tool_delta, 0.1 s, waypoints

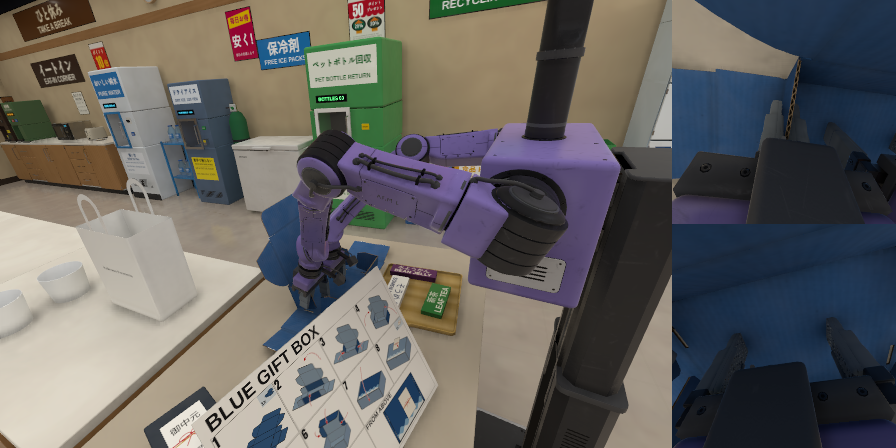R -61 622 836, 0 100 0, 49 0 87, 94. L -142 597 740, -22 96 14, 50 -1 87, 7. Base. Camera 637, -4 43 90, 100 9 0

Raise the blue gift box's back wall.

R503502510500500502501 L491500510501499499499 B500500500
